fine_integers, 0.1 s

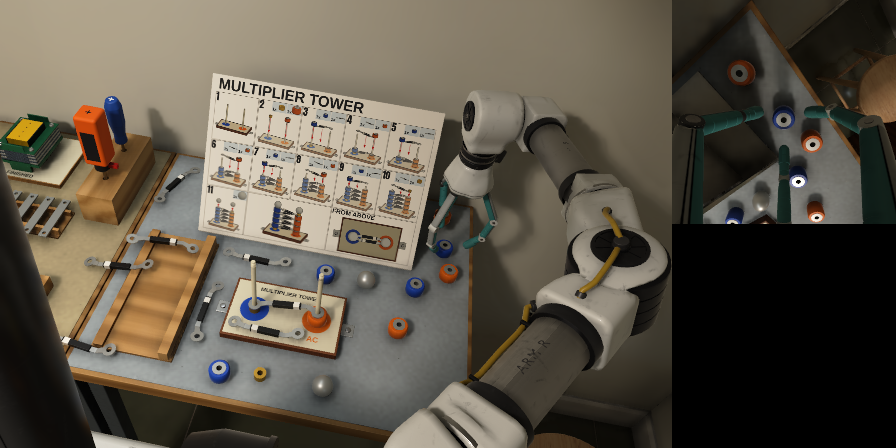R 697 -322 46, 0 0 -100, -92 -39 0, 61, tips 0 -37 200, 32 19 200, -32 19 199. Base. Camera -75 -163 870, 67 5 -74, 17 -98 9
69674,-32236,4645,-26187,17317,-38,6103,0,-3716,19965,3172,1867,19970,-3175,1857,19928,0,0,0

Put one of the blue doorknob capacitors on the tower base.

69726,-32265,3153,-26183,17311,-41,5134,0,-3191,19966,2700,1553,19971,-2763,1601,19928,-6,3,0
